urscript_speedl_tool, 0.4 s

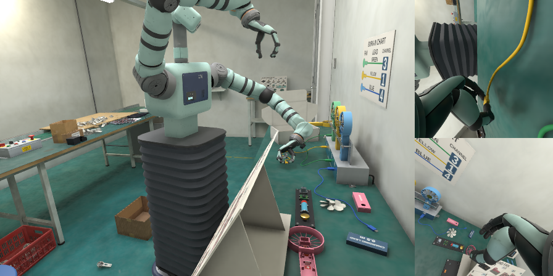R 204 -29 904, -1 100 0, 74 0 -67, 35, tips 12 15 104, 18 63 106, 4 63 105. L 336 457 1108, -12 69 -71, 99 0 -17, 3, tips 15 -28 91, 16 -48 92, 6 -38 53. Base. Camera 485, -2 27 96, 100 7 0

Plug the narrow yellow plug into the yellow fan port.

speedl(in_tool([0.000, 0.000, 0.000, 0.00, 0.00, 0.00]), a=5) # right
rq_move(143) # right
set_thumb([0.000, 0.000, 0.000]) # right
set_index([0.000, 0.000, 0.000]) # right
set_middle([0.000, 0.000, 0.000]) # right
speedl(in_tool([-0.036, -0.002, -0.032, 0.00, 0.00, 0.00]), a=5) # left
rq_move(255) # left
set_thumb([0.000, 0.000, 0.000]) # left
set_index([0.000, 0.000, 0.000]) # left
set_middle([0.000, 0.000, 0.000]) # left
set_base([0.000, 0.000, 0.000])
